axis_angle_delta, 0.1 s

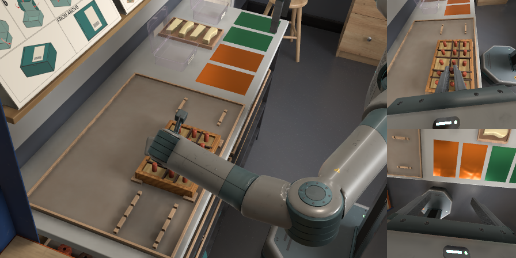R 482 -201 261, 0 0 -100, 0 -100 0, 128. L 576 412 101, 18 -66 -73, -97 -26 0, 14. Base. Camera 251 1202 953, 25 -70 -66, -91 -40 8

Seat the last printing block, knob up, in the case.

right position: 0.0 0.0 0.0; rotation: 0.58 -0.82 -0.01 0.1
left position: -0.1 0.0 -0.7; rotation: 0.88 0.47 0.00 0.5; gripper: 0.0
